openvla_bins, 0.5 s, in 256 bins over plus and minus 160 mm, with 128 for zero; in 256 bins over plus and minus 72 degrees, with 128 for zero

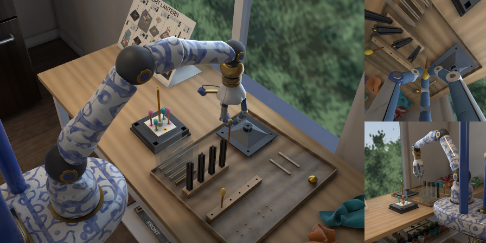R 155 -2 1366, 4 78 62, 57 -53 63, 11, tips 0 -13 146, 12 7 147, -12 6 146. Base. Camera 1135, 0 -73 -68

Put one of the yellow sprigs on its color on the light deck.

68 64 161 128 129 129 0 128 128 128 128 128 128 128 128 128 128 128 128
